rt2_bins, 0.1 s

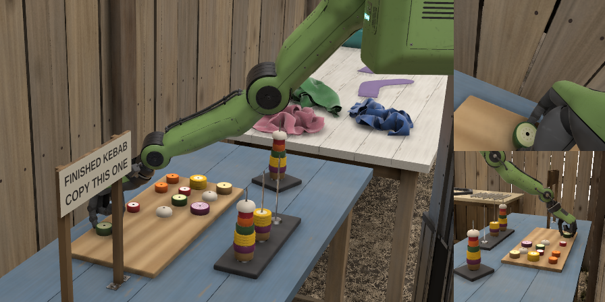R 618 -293 32, 11 17 -98, 84 -54 0, 21, tips 15 22 125, 15 73 125, 7 43 74, -10 40 66. Base. Camera 485 1280 802, -8 -93 -35, -100 8 3

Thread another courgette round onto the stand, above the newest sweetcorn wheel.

0 128 128 128 128 128 128 239 128 128 128 128 128 128 128 128 128 128 128 128 128 128 128
